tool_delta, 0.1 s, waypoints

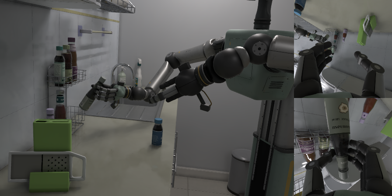R -225 278 1325, -84 -15 -52, 46 33 -83, 30, tips 0 -28 144, 23 24 147, 0 20 147, -23 14 146. L 54 183 836, -67 52 52, -54 14 -83, 60, tips 0 40 145, 23 -37 146, 0 -38 147, -23 -38 146. Base. Camera 502, 1 22 97, 100 -6 0

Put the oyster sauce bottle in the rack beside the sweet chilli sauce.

R499501501500500500485t500526490i500480494m500482494r500490496 L501500500501499500501t500499500i500500500m500499500r500500500 B500499500
